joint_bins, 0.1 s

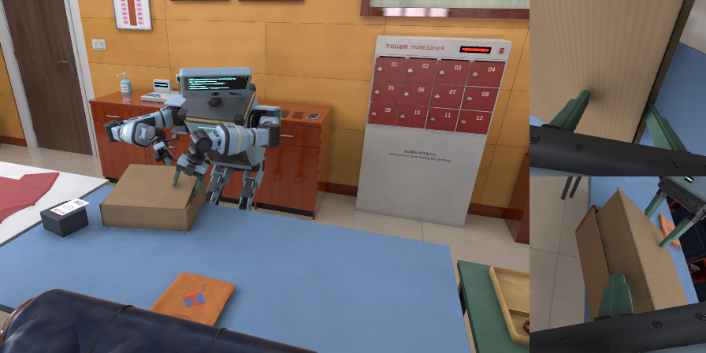R joints 115 46 -78 127 -124 48 154, 526 -41 883, 51 66 -54, 66 10 74, 0. L joints 135 24 -92 68 -72 77 55, 657 101 883, 9 -34 -94, -19 92 -35, 79. Torso joints 263. Base. Camera 1830 817 1536, -87 -28 -41, -32 95 1

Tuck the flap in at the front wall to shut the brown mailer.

133 129 130 131 137 135 128 0 128 128 128 128 128 128 128 185 128 128 128 128
